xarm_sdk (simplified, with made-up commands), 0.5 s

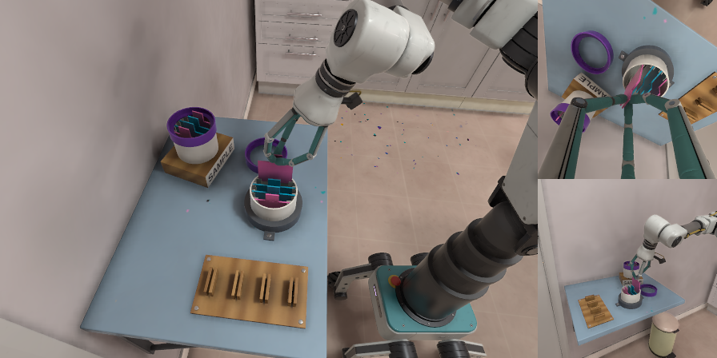R 521 -101 151, 39 -7 -92, 14 99 -2, 0, tips 0 -6 200, 4 5 199, -4 5 199. Base. Camera 541 330 623, -1 -62 -79, -100 0 1
arm.set_servo_cartesian([520.8, -100.6, 150.9, -178.6, 23.6, 172.7])
arm.set_gripper_position(0)
arm.move_thumb(0.0, -6.4, 199.7)
arm.move_index(4.5, 4.6, 199.3)
arm.move_middle(-4.2, 4.6, 199.2)
base.move(0.0, 0.0, 0.0)

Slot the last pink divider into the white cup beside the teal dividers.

arm.set_servo_cartesian([520.4, -100.9, 94.6, -178.7, 23.7, 172.7])
arm.set_gripper_position(22)
arm.move_thumb(0.0, 7.1, 194.5)
arm.move_index(-8.0, -4.8, 193.3)
arm.move_middle(7.8, -5.2, 192.9)
